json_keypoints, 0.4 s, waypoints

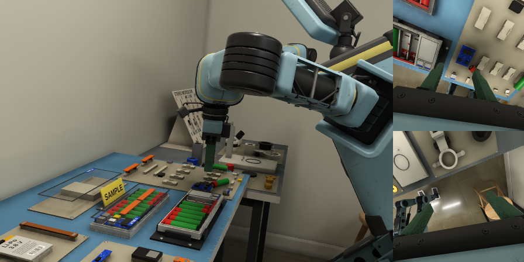R 305 -546 205, 0 0 -100, 0 -100 0, 110. L 406 262 81, 0 -1 -100, 30 -95 1, 59. Base. Camera 80 1151 341, 38 -91 -18, -91 -40 9
{"right": {"points": [304.9, -545.6, 324.9, 304.8, -480.7, 204.9, 304.8, -610.7, 204.9]}, "left": {"points": [405.9, 262.9, 201.1, 418.2, 224.6, 81.4, 394.2, 299.8, 80.9]}, "base": [0.0, 0.0, 0.000]}

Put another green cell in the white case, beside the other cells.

{"left": {"points": [393.6, 208.0, 196.0, 389.5, 163.6, 75.8, 397.9, 253.2, 76.1]}, "base": [0.1, 0.0, 0.000]}
